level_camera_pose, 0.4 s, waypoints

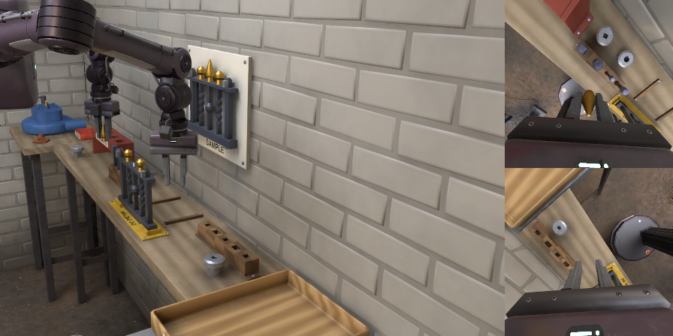R -179 418 1156, -1 100 1, -100 -1 -3, 26. L -500 445 1675, 0 100 0, 94 0 -34, 24. Base. Camera 1458, 1 31 95, 100 -3 0
R455604539499600501400499497026 L375611669500600500594500466024 B500500500

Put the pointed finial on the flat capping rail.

R455605539 L387601649500600500600500510000
